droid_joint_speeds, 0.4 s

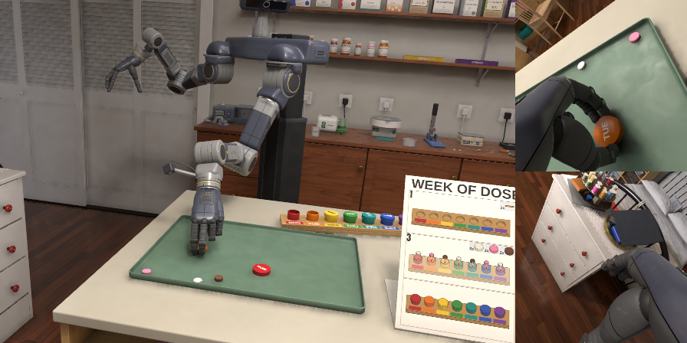R joints 80 78 -53 115 68 -100 36, 420 -370 1101, 0 0 -100, 97 -26 0, 96, tips 15 -12 123, 21 106 124, 4 106 125, -13 107 122, -28 104 102. L joints 13 37 28 68 -30 -67 21, 541 514 819, 0 0 -100, -52 -86 0, 35, tips 15 -20 124, 24 -70 125, 6 -70 125, -10 -40 64, -21 -40 58. Torso joints 576. Base. Camera 1013 1368 1290, -57 -77 -27, -81 58 7

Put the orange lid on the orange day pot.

[0.00, 0.00, 0.00, 0.00, 0.00, 0.00, 0.00, 0.00, 0.000, 0.000, 0.000, 0.000, 0.000, 0.000, 0.000, 0.000, 0.000, 0.000, 0.000, 0.000, 0.000, 0.000, 0.000, -0.01, -0.07, 0.03, 0.58, 0.11, -0.44, -0.28, 0.79, 0.000, 0.000, 0.000, 0.000, 0.000, 0.000, 0.000, 0.003, -0.001, 0.000, 0.000, -0.009, -0.001, -0.001, -0.008, 0.000, 0.000, 0.000, 0.000]
